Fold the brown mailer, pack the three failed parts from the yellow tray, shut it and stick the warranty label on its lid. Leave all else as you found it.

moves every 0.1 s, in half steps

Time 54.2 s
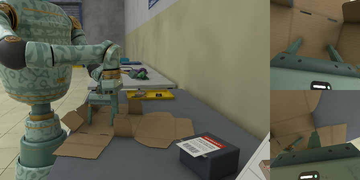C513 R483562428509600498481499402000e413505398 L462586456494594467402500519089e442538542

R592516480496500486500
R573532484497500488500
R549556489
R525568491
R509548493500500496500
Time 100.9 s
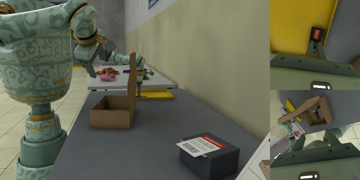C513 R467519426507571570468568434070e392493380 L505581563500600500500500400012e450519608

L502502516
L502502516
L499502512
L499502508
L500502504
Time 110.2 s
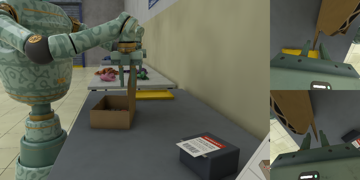C513 R492539436501600507599500488015e424503410 L501539518500600493400501507028e471507584

R488500501504536498500 L488498499498464500500
R484498504504554498500 L484498500496446500500
R483498506504564498500 L482500500494436501500e496498517
R483498508504566498500 L482500498494434499500e496498515
R481500510506566497500 L479500494496434498500e499494510
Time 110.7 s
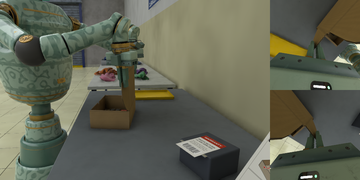C513 R488539436507599508581499442008e420504404 L497539517505599490409501458008e471506588

R479500514506566495500 L477500490496434498500e501492506
R480498518506566495500 L476498486494434497500e504490502
R482498520505566493500 L478498484494434497500e508488495
R486498522503566494500 L482498482496434496500e511486487
R486500524503566494500 L482498480495434494500e512484479
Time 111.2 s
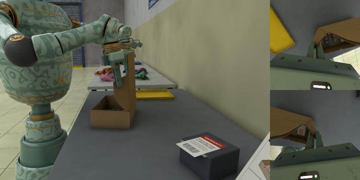C513 R483539441516599504531499405008e416503400 L491539514515599492451500413008e472502587

R489500525503566492500 L486498479497432494500e515480472
R493498525501566492500 L487498477497432494500
R497498526501566494500 L491500477499434494500
R499498526499564494500 L493498477499436494500
R500498520499552494500e522490518 L498498480499448494500
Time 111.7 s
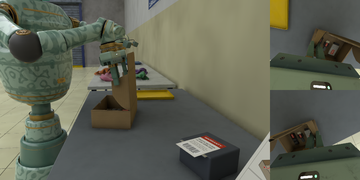C513 R481539448522597493470499404008e419500401 L489539507523597503511500401008e477495577

R502498514500538496500 L499498488500462496500
R501498508500520498500 L499498494500480498500
R498496502500502500508 L498496500500498500508
R493482495500474502500 L495482507500524502500e496504515
R489466489500452502509 L491466513500548502517e493506529
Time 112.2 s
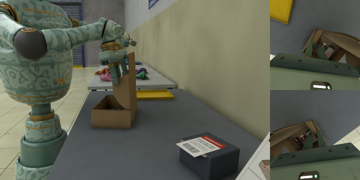C513 R481537449522597491462500407016e421499402 L488537506523597504520500402017e478493575

R490462485504450504500 L492462517496552504500
R494468481511460507509 L498468522491542509509
R504480467525486511500 L511480531478514517500
R511494457536512518510 L520494538468486524509
R517500454543526521500 L527498543463472528500
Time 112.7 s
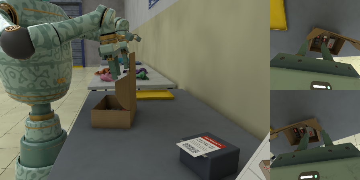C513 R481531442515598513483516403045e415498396 L490531513512598484498484401044e473497591

R521500451545532521509 L529500545459468531510e452530580
R521498449547536523500 L531500545459466533500e450526572
R521498449547536523510 L531498543461466532510e451516566
R523498451545534521500 L533498543461466530500e452512560
R521502457542532519516 L530500539461468528516
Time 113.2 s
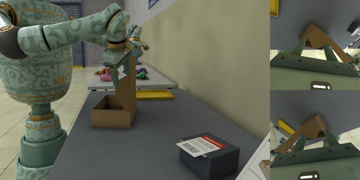C513 R488531428505585552448547428064e414498395 L498531526495585448537453420064e460502610

R519508476536522512500 L524508519466478520500
R516518500526510503525 L516516496473490509525
R510530533515494492500 L504530465481504496500
R506538552508484483500 L494538446488516485500
R502526538503488488500 L494524460495512489500
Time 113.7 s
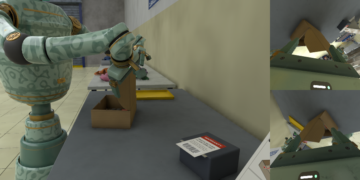C513 R492537431506571570446562443105e416503400 L502537522493571430542438434105e455510611

L496506486
R498498502
hold
R499500506 L498500496
R495500531500500498500 L487500477500502498500
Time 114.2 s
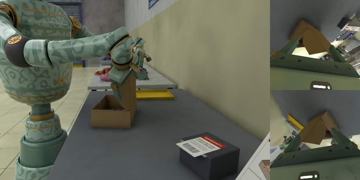C513 R492538434506571570448562442105e416504400 L501538520493571430540437433105e455512609

R488500554 L478500460
R473500547e477528496 L466498469500502498500
R463500530 L462498484
R475498525 L472498485
R491500527 L487500477500498502500
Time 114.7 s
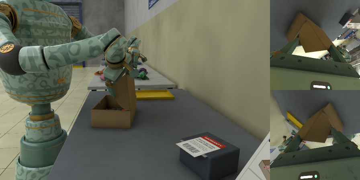C513 R486538444507571570448563442105e410510399 L494538512493571430538437433105e455513608

R497504530501510510500 L491504473501490512500
R492508535502520520500 L484508468502482520500
R491508543502518520500 L482506460502482518500e507516473
R491508547504514514481 L481506456501486512481
R488518536503510508500 L480518468501490508500
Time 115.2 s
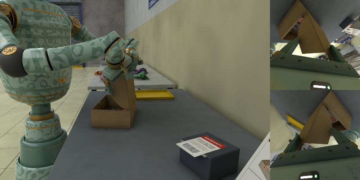C513 R484540455507571570433555450105e410512400 L490540503493571430555444438091e458516601

R482528520501506506465 L478528484499494506478
R477530513 L477530492498496504500
R477530509500500500490 L475528497500498502490
R476532505 L476530501
R474538499500500500495 L477534507500500500497
